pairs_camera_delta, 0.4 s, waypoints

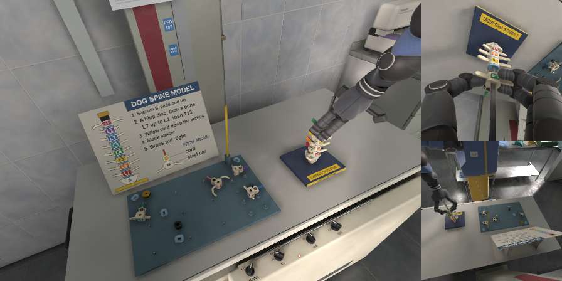R 358 -36 671, -18 50 85, -74 50 -45, 20, tips 0 -22 159, 15 20 160, -15 21 160. Base. Camera 616, -9 -74 -67

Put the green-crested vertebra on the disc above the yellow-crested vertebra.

position x=+3 y=+17 z=+15 rotation rx=+0.0 ry=-0.2 rz=+0.1 grip=-16 thumb thumb_x=+0 thumb_y=+3 thumb_z=-1 index index_x=+0 index_y=-2 index_z=+0 middle middle_x=+0 middle_y=-3 middle_z=-1 | base forward=+0 left=+0 turn_left=+0.0
